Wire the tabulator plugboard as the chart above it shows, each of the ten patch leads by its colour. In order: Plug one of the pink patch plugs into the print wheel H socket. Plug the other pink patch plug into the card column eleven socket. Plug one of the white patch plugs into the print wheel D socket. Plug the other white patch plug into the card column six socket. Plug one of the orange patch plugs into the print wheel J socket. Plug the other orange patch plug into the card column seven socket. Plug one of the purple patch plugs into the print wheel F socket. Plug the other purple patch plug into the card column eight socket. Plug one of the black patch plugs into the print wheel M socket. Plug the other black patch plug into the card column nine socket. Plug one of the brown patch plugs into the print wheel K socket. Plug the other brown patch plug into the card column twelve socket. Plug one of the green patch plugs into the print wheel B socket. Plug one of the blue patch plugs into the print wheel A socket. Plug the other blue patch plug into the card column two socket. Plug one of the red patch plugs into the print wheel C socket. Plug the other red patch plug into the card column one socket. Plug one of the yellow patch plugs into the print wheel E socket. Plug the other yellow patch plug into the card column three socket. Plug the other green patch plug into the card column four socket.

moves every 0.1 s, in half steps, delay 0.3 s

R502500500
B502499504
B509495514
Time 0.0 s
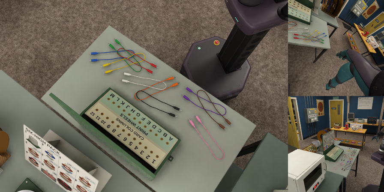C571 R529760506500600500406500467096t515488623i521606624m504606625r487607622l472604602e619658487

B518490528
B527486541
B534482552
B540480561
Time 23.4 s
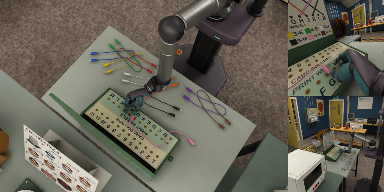C571 R482823341472552419405475517011t513528623i517566626m507544574r490540566l478539560e525719395

Rt501501500i499499499
hold
hold
hold
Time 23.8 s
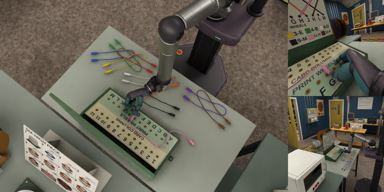C571 R482823341472552419405475517011t514528624i516565626m507544574r490540566l478539560e525719395

hold
hold
R502490500502502500500
R502482498508506501500
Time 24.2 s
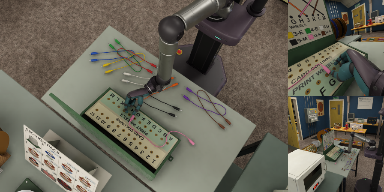C571 R482823341472552419405475517010t514529624i515565625m507544574r490540566l478539560e525719395

R505472495520514503500
R507470491534522505500
R508468487548532502500
R508470483561538500500
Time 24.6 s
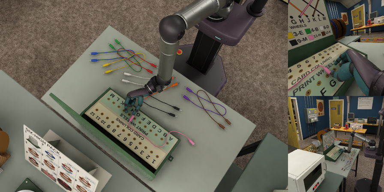C571 R482821341469555423406474519010t514529624i515565625m507544574r490540566l478539560e527716394

R509472479566542493500
R509476475569542485500e551472479
R507480475568540475500e524492489
R505482474567540467500e501514492
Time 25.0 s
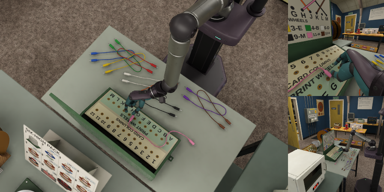C571 R482816340455574450411465528010t514529624i515565625m507544574r490540566l478539560e538708390

R503486476564538458500
R503492478559534449500
R500498482552532442500
R498500484542528441500
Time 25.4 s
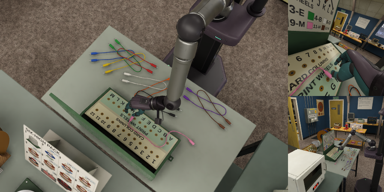C571 R482814337461592491413466536010t514529624i515565625m507544574r490540566l478539560e541708388

R498506486532524444500
R498510488523518453500
R499516494512510467500
R498518498507506481500
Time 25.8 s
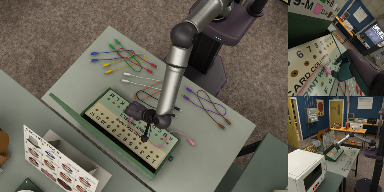C571 R483814334492598521412484545010t514529624i515565625m507544574r490540566l478539560e535721386

R500514500
hold
hold
hold
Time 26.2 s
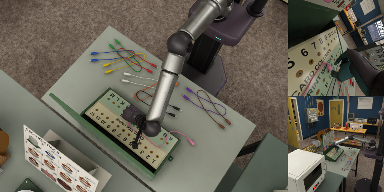C571 R484817333508596527413494549010t514529624i515565625m507544574r490540566l478539560e534731384

hold
R500508498502488502500
R499518494505478505500
R499522492505480505500
R499518496
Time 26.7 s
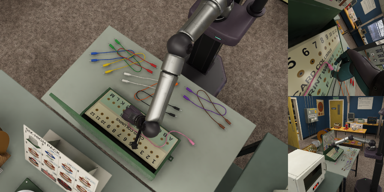C571 R484818333508596527412494547010t514529624i515565625m507544574r490540566l478539560e534732384

R498510498502494502500
hold
hold
Rt501503500i501495500
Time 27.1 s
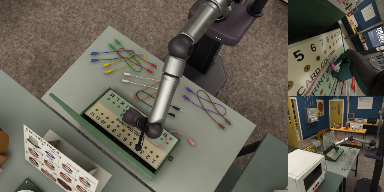C571 R483821331504595530408491539010t514529624i515565625m507544574r490540566l478539560e535734383

hold
R499498504i500495500
Rt500503501i500495500
Ri500495500
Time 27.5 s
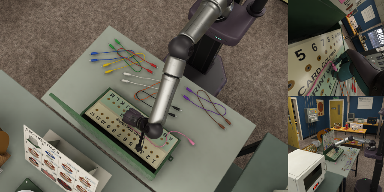C571 R483821331503595530408491539006t515531624i516561625m507544574r490540566l478539560e536734383

Rt500504500i501495500
Ri500496499
Rt501510496i502490496m500500498r500500498l501500498
Rt502517494i503484493m500500497r500500497
